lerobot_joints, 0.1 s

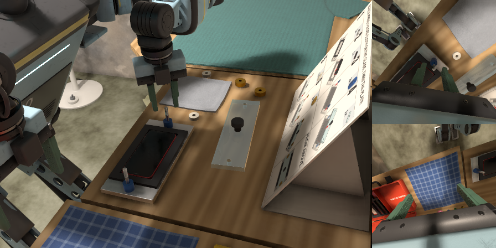R joints 135 63 -72 133 113 -106 74, 359 -261 192, 0 0 -100, 0 100 0, 110. L joints 120 43 -80 136 -86 97 -140, 358 153 81, 0 0 -100, 80 60 0, 38. Torso joints 306. Camera 799 -549 635, -39 70 -60, 90 42 -9
{"right_j1.pos": 134.9, "right_j2.pos": 62.7, "right_j3.pos": -72.4, "right_j4.pos": 132.8, "right_j5.pos": 113.4, "right_j6.pos": -106.2, "right_j7.pos": 74.4, "right_grip.pos": 100, "left_j1.pos": 120.1, "left_j2.pos": 43.3, "left_j3.pos": -80.0, "left_j4.pos": 136.1, "left_j5.pos": -86.3, "left_j6.pos": 97.2, "left_j7.pos": -140.1, "left_grip.pos": 35, "t1.pos": 305.6}

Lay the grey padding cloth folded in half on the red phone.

{"right_j1.pos": 134.9, "right_j2.pos": 62.6, "right_j3.pos": -72.4, "right_j4.pos": 132.8, "right_j5.pos": 113.4, "right_j6.pos": -106.2, "right_j7.pos": 74.5, "right_grip.pos": 100, "left_j1.pos": 122.1, "left_j2.pos": 46.1, "left_j3.pos": -77.5, "left_j4.pos": 136.5, "left_j5.pos": -82.5, "left_j6.pos": 98.7, "left_j7.pos": -136.2, "left_grip.pos": 35, "t1.pos": 305.6}
